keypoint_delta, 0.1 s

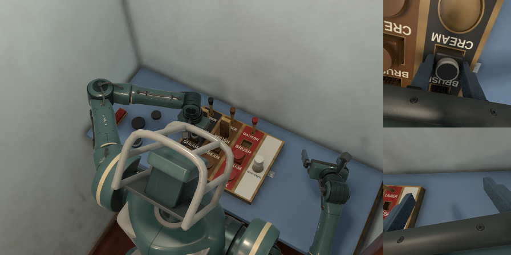R 349 1242 647, 5 54 84, 97 19 -18, 110. L -78 1323 802, -1 100 0, -86 0 51, 41. Base. Camera 1369, -6 84 53, 100 7 0

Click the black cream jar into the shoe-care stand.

R500500500 L500510500510499494490499506 B500500500
